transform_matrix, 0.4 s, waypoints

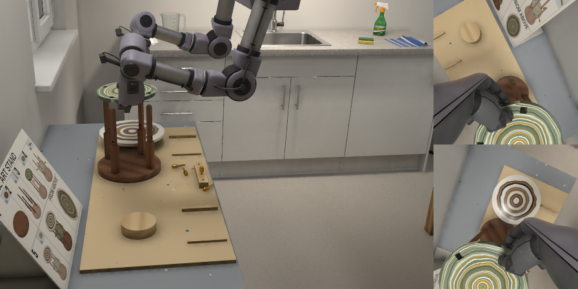R 417 -114 1101, 30 82 -49, -13 -47 -87, 8, tips 16 37 123, 22 60 125, 5 59 125, -12 43 56, -28 40 50. L 460 59 1100, 10 -87 -48, 2 -48 87, 8, tips 15 -36 123, 22 -60 125, 5 -59 125, -12 -43 56, -28 -40 51. Base. Camera 533 1659 1629, -22 -89 -39, -97 22 3
right matrix: 0.945 -0.133 0.299 0.417 -0.326 -0.471 0.820 -0.114 0.031 -0.872 -0.488 1.101; gripper: 0.008; thumb: 0.016 0.037 0.123; index: 0.022 0.060 0.125; middle: 0.005 0.059 0.125; ring: -0.012 0.043 0.056; little: -0.028 0.040 0.050
left matrix: 0.994 0.022 0.105 0.460 0.102 -0.484 -0.869 0.059 0.032 0.875 -0.483 1.100; gripper: 0.008; thumb: 0.015 -0.036 0.123; index: 0.022 -0.060 0.125; middle: 0.005 -0.059 0.125; ring: -0.012 -0.043 0.056; little: -0.028 -0.040 0.051
base: 0.000 0.000 0.000

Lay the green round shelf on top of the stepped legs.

right matrix: 0.942 -0.118 0.316 0.416 -0.332 -0.480 0.812 -0.118 0.056 -0.869 -0.491 1.076; gripper: 0.000; thumb: 0.019 0.066 0.108; index: 0.021 0.041 0.118; middle: 0.005 0.043 0.116; ring: -0.012 0.042 0.056; little: -0.027 0.040 0.051
left matrix: 0.994 -0.003 0.112 0.459 0.097 -0.485 -0.869 0.056 0.057 0.875 -0.481 1.076; gripper: 0.000; thumb: 0.019 -0.066 0.108; index: 0.021 -0.043 0.118; middle: 0.005 -0.043 0.117; ring: -0.012 -0.042 0.056; little: -0.027 -0.039 0.051
